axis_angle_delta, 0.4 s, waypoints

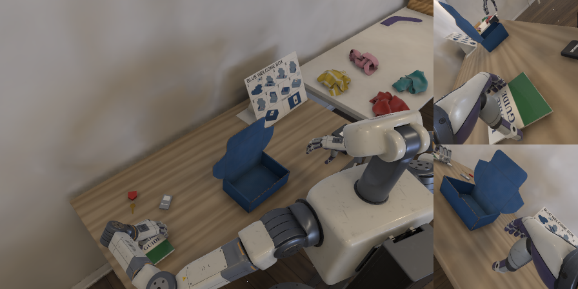R 469 -245 133, 24 24 -94, 66 67 34, 80, tips 15 0 124, 22 94 126, 4 94 126, -13 95 121, -27 92 108. L 395 525 19, 3 -10 -99, -30 95 -10, 96, tips 16 22 117, 21 -93 125, 4 -93 126, -12 -93 121, -27 -94 107. Base. Camera -231 522 1169, 65 -26 -72, -37 -93 1

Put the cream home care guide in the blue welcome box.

right position: 0.0 0.0 0.0; gripper: 7.9; thumb: 0.1 0.0 0.0; index: 0.1 0.0 0.0; middle: 0.0 -0.1 0.0; ring: 0.0 0.0 0.0; little: -0.1 0.3 -0.1
left position: 0.0 0.0 0.4; rotation: -0.47 -0.86 0.18 0.1; gripper: 8.5; thumb: -0.3 -1.4 0.5; index: 0.0 1.5 0.1; middle: 0.0 1.0 -0.1; ring: 0.0 0.4 0.0; little: 0.0 0.0 0.0
base: 0.0 -0.1 0.0
